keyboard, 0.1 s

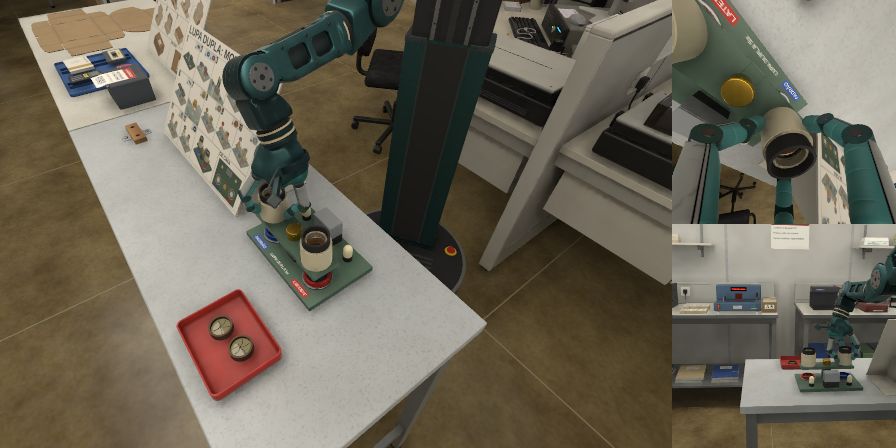R -112 486 515, -22 97 14, -83 -26 50, 50, tips 0 -33 151, 29 17 152, -29 17 152. Base. Camera 588, 1 73 69, 100 -1 0

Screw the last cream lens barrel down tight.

> e12 x15 index 2 0 1 middle -1 1 1
